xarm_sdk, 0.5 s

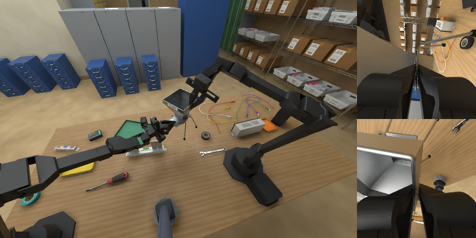R 275 -217 328, -9 56 -82, -80 -53 -27, 4. L 301 -142 233, 25 -97 4, -1 -4 -100, 1. Camera -84 -28 670, 65 -24 -72, -34 -94 0
right.set_servo_cartesian([275.1, -217.2, 328.0, -161.9, 30.1, -47.3])
right.set_gripper_position(45)
left.set_servo_cartesian([300.6, -142.4, 233.0, -87.9, -1.2, -165.6])
left.set_gripper_position(16)

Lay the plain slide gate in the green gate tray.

right.set_servo_cartesian([275.1, -217.2, 327.7, -161.8, 30.1, -47.3])
right.set_gripper_position(0)
left.set_servo_cartesian([287.5, -117.4, 232.2, -87.9, -1.0, -165.7])
left.set_gripper_position(0)
